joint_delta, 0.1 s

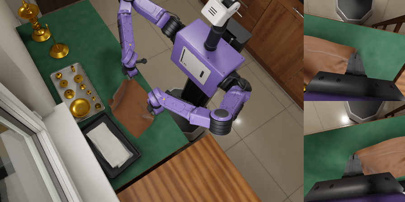R joints 138 66 34 135 72 83 -137, 367 -248 73, 0 0 -100, 13 99 0, 3. L joints 118 17 60 111 -49 -74 94, 402 14 73, 0 0 -100, 13 99 0, 2. Torso joints 693. Base. Camera 796 329 1335, -31 -27 -91, -76 65 7

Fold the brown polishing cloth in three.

R488516475537459482540497 L497498482539460537527498 B500500500
